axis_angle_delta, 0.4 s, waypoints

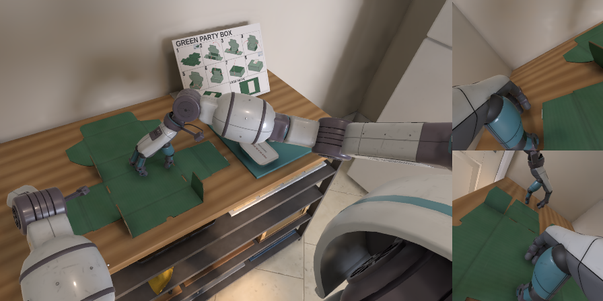R 702 180 883, 6 -1 -100, 17 99 0, 56, tips 21 20 153, 29 96 154, 6 96 154. L 687 533 886, 13 8 -99, -93 -33 -15, 55, tips 21 -21 153, 30 -96 155, 6 -96 154. Base. Camera 64 425 1650, 54 -46 -71, -57 -82 9

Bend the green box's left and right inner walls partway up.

right position: 0.0 0.0 -1.1; rotation: -0.10 0.99 -0.14 0.3; gripper: 5.6; thumb: 0.1 0.0 0.0; index: 0.1 0.0 0.0
left position: 0.2 -0.4 -0.4; rotation: 0.13 0.88 -0.46 0.2; gripper: 5.6; thumb: 0.0 0.1 0.0; index: 0.0 0.0 0.0; middle: 0.0 0.0 0.0
base: 0.0 0.0 0.0
